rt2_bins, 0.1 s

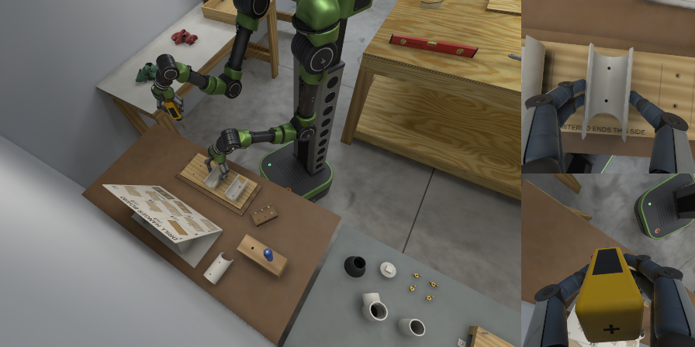R 587 -150 1094, -1 0 -100, -92 39 1, 35, tips 0 -26 144, 12 27 146, -12 27 146. L 555 151 901, 38 20 -90, 47 -88 0, 54, tips 0 35 145, 12 -37 147, -12 -36 147. Base. Camera 565 839 1907, -16 -49 -86, -87 49 -11

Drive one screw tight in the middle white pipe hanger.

0 128 128 128 128 128 128 214 128 128 128 128 128 128 128 128 128 128 128 128 128 128 128 135 128 136 129 128 121 129 128 121 128 128 128 128
